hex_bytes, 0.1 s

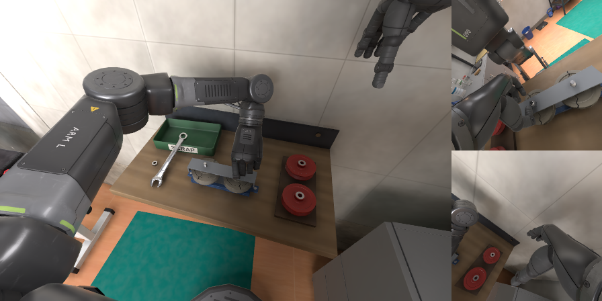R 247 151 341, 0 100 0, 24 0 97, 96, tips 15 -12 123, 21 106 124, 4 106 125, -13 107 122, -28 104 102. L 30 450 345, 0 100 0, 21 1 98, 14, tips 17 -26 106, 17 -67 108, 7 -43 74, -10 -40 66, -21 -39 60. Base. Head 14 46. Camera 1415, -2 73 68, 100 2 0

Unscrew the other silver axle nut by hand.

8008008008008008000008008008008008008008008008008008008008008008007F880185D800800800DA2800800800800800800800800800800800800800800800800800800800800
